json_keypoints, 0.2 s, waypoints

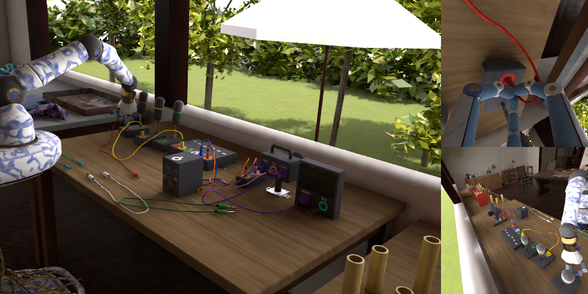R 668 259 825, 21 46 -86, 39 77 51, 1, tips 0 -8 130, 9 3 133, -9 3 133. Base. Camera -422 -1510 1376, 67 68 -31, 72 -69 5
{"arm": {"points": [642.6, 203.8, 928.4, 663.4, 250.9, 819.4, 671.9, 267.4, 830.3], "thumb": [0.0, -7.9, 129.5], "index": [8.8, 2.5, 133.2], "middle": [-8.8, 3.0, 133.0]}, "base": [0.0, 0.0, 0.000]}

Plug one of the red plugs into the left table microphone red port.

{"arm": {"points": [642.8, 205.5, 904.0, 662.7, 252.6, 795.0, 670.7, 268.0, 805.0], "thumb": [0.0, -4.2, 127.5], "index": [-6.7, -3.6, 123.5], "middle": [6.3, -3.4, 122.8]}}
